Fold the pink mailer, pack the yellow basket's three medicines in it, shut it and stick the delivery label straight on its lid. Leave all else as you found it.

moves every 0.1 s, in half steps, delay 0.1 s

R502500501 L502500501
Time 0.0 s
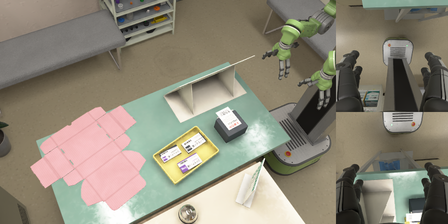C558 R648810517500600500542500409126t518426647i518574647m482574647r482426647e704776562 L685810473500600500458500591126t518574647i518426647m482426647r482574647e757775473

E491500
E468499
E435497
E401495
E374494
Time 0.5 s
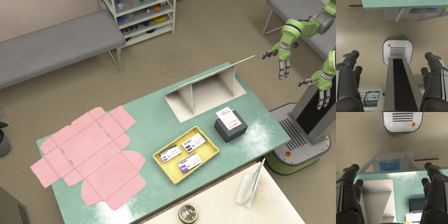C558 R648811517500600500542500409126t518426647i518574647m482574647r482426647e704776562 L685810473500600500458500591126t518574647i518426647m482426647r482574647e757775473

E358493
E355493
E367494
E392495
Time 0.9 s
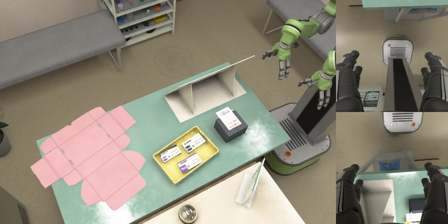C558 R648811517500600500542500409126t518426647i518574647m482574647r482426647e704776562 L685810473500600500458500591126t518574647i518426647m482426647r482574647e757775473

E427497
hold
hold
hold
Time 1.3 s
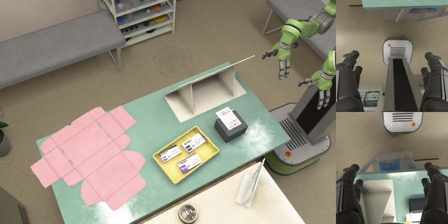C558 R648811517500600500542500409126t518426647i518574647m482574647r482426647e704776562 L685810473500600500458500591126t518574647i518426647m482426647r482574647e757775473

hold
hold
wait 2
B500497500
B500490500
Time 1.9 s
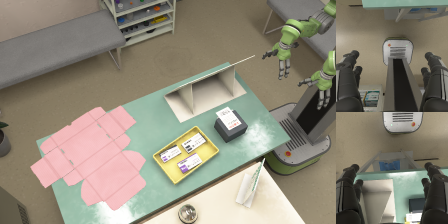C558 R648811517500600500542500409126t518426647i518574647m482574647r482426647e704776562 L685810473500600500458500591126t518574647i518426647m482426647r482574647e757775473

B500481500
B500471500
B500461500
B500452500
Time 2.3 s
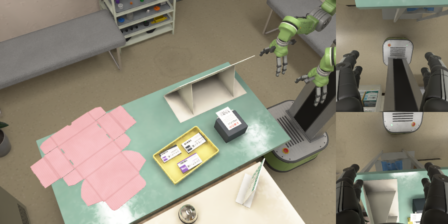C558 R643810527499600500542500409126t518426647i518574647m482574647r482426647e700776572 L681810483500600501458499591126t518574647i518426647m482426647r482574647e752775483

B500446500
L499498503 B500442500
B500438500
B500436500
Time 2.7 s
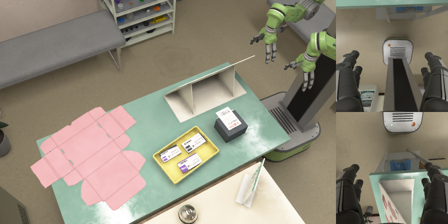C558 R633811549500600500542500409126t518426647i518574647m482574647r482426647e689776594 L670810505500600500458500591126t518574647i518426647m482426647r482574647e742775505

B500436499
B500438499
B500440500
R502498499 B500445500
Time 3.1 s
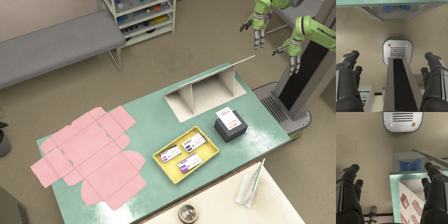C558 R622811574500600500542500409126t518426647i518574647m482574647r482426647e678776618 L659810529500600500458500591126t518574647i518426647m482426647r482574647e731775529

B500451500
B500459500
B500467500
B500476500
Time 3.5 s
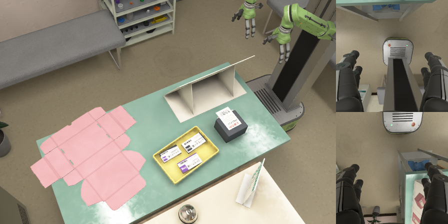C558 R614811591500600499542500409126t518426647i518574647m482574647r482426647e671776634 L651810546500600500458500591126t518574647i518426647m482426647r482574647e724775545

B500486500
B500494501
B500496505
B500492511
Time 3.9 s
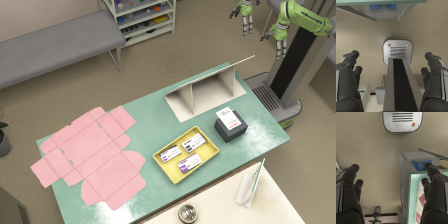C558 R613810593500600500542500409126t518426647i518574647m482574647r482426647e669776638 L650810549500600500458500591126t518574647i518426647m482426647r482574647e722775549

B500485518
B500479525
B501474532
B501469538
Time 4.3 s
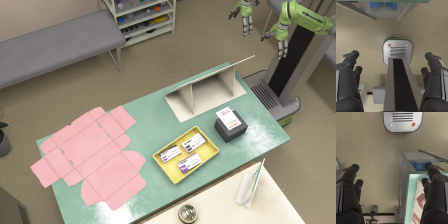C558 R610810593500600500548500412126t518426647i518574647m482574647r482426647e663776642 L651810552500600500452500588126t518574647i518426647m482426647r482574647e722775557

B501464544
B502460550
B503456556
B503452561
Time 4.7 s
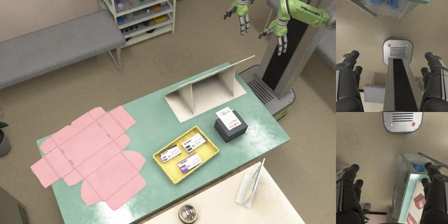C558 R605810594500600500560500420126t518426647i518574647m482574647r482426647e650776649 L651810558500600500440500580126t518574647i518426647m482426647r482574647e721775574

B503447566
B503444570
B504440575
B505438578
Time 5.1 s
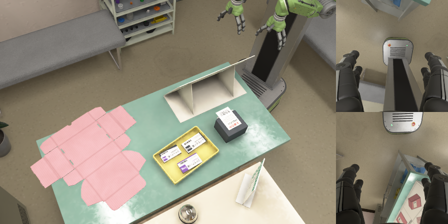C558 R597810593500600500575500434126t518426647i518574647m482574647r482426647e630776656 L649810568500600500425500566126t518574647i518426647m482426647r482574647e715775597

B505436580
B505434583
B505432585
B506431587
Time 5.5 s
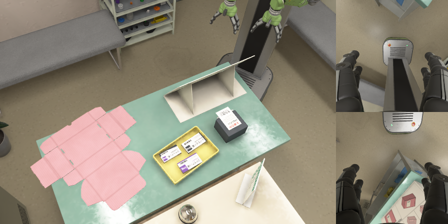C558 R588810590500600500589500454126t518426647i518574647m482574647r482426647e605776659 L644810578500600500411500546126t518574647i518426647m482426647r482574647e701775621

B506431587
B506431587
B505431587
B505431587
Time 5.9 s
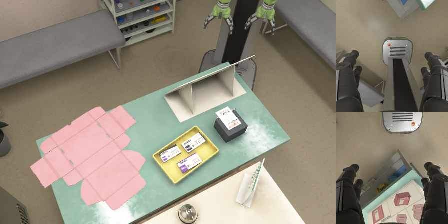C558 R579810584500600500598500478126t518426647i518574647m482574647r482426647e578776656 L637810587500600500403500522126t518574647i518426647m482426647r482574647e681775643

B505432585
B505434583
B505436581
B505438577
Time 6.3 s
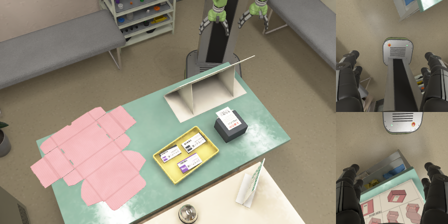C558 R572810577500600499600500502126t518426647i518574647m482574647r482426647e555776646 L628810594500600500400500498126t518574647i518426647m482426647r482574647e657775659

B504441574
B503444570
B503448566
B503451561
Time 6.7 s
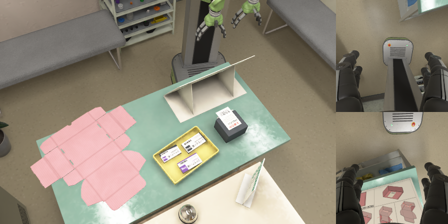C558 R568810569500600500597500523126t518426647i518574647m482574647r482426647e537776634 L619810597500600500403500477126t518574647i518426647m482426647r482574647e634775667

B502456556
B502460550
B502465544
B501469538
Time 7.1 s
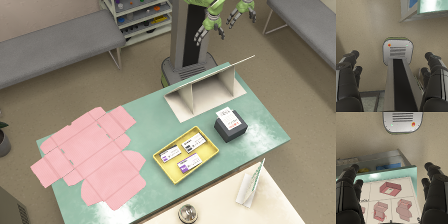C558 R566810563500600500593500537126t518426647i518574647m482574647r482426647e526776622 L612810598500600500407500463126t518574647i518426647m482426647r482574647e617775670

B500475532
B500480525
B501485518
B500491511
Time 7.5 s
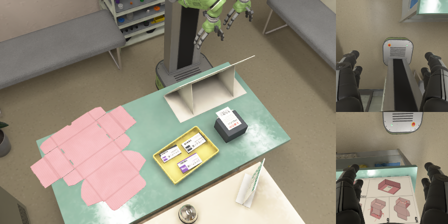C558 R566810560500600500590500544126t518426647i518574647m482574647r482426647e520776616 L609810599500600500410500456126t518574647i518426647m482426647r482574647e608775671

B500496505
hold
hold
hold
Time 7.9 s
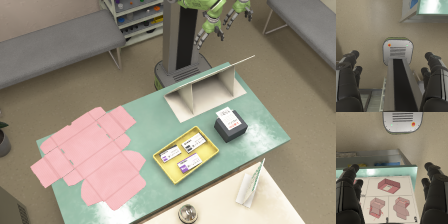C558 R566810560500600500589500545126t518426647i518574647m482574647r482426647e520776615 L609810599500600500411500455126t518574647i518426647m482426647r482574647e607775671

hold
hold
hold
B500498500
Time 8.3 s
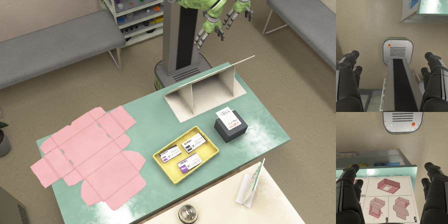C558 R566810560500600500589500545126t518426647i518574647m482574647r482426647e520776615 L609810599500600500411500455126t518574647i518426647m482426647r482574647e607775671

B500494500
B500489500
B500484500
B500479500
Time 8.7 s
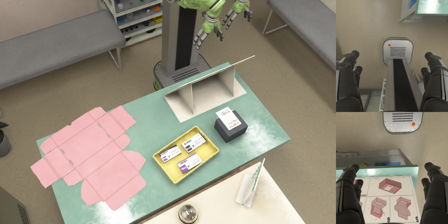C558 R563810559500600500589500545126t518426647i518574647m482574647r482426647e516776613 L606810598500600500411500455126t518574647i518426647m482426647r482574647e603775669

B500474500
B500470500
B501466500
B501462500
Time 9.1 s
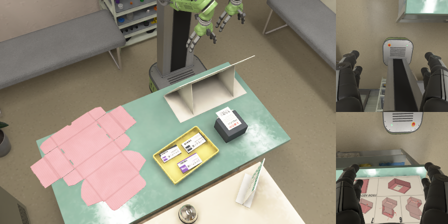C558 R552810553500600500589500545126t518426647i518574647m482574647r482426647e506776608 L595810592500600500411500455126t518574647i518426647m482426647r482574647e593775664

B500458501
B500454501
B500451500
B501448500
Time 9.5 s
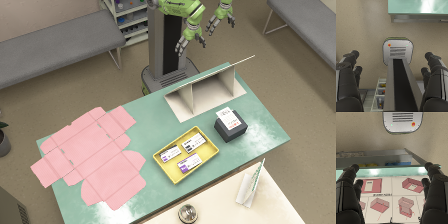C558 R535810544500600500589500545126t518426647i518574647m482574647r482426647e489776599 L578810583500600500411500455126t518574647i518426647m482426647r482574647e576775655

B501444500
B501441501
B500439500
B500437500
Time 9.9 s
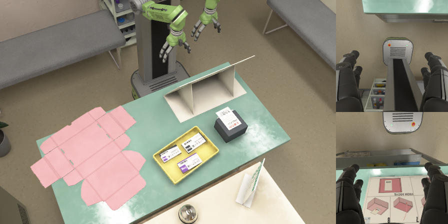C558 R514810533500600500589500545126t518426647i518574647m482574647r482426647e467776588 L557810572500600500411500455126t518574647i518426647m482426647r482574647e554775644

B500434500
B501432501
B501431501
B501430500
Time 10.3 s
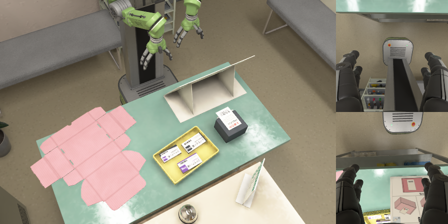C558 R489810520500600500589500545126t518426647i518574647m482574647r482426647e442776575 L532810560500600500411500455126t518574647i518426647m482426647r482574647e529775631

B500429500
B500428500
B500428501
B501428500
